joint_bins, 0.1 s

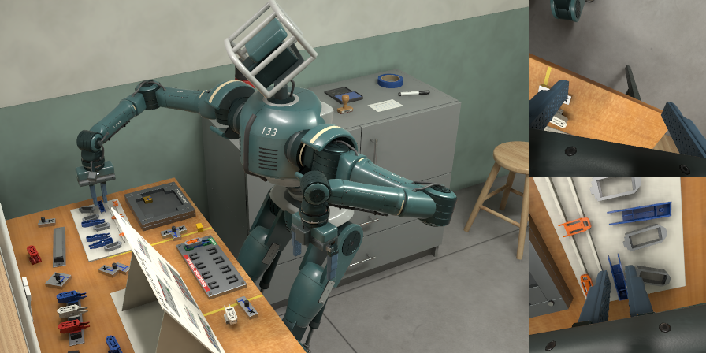R joints 83 71 -90 97 -93 83 -49, 446 -402 854, 0 0 -100, 97 -26 0, 19. L joints 103 102 -84 135 -79 105 -146, 255 390 977, 0 0 -100, 0 100 0, 110. Torso joints 338. Base. Camera 1107 1306 1942, -53 -68 -50, -78 62 -2

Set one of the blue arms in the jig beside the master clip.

125 128 127 127 127 125 128 45 128 128 128 128 128 128 128 255 128 128 128 128
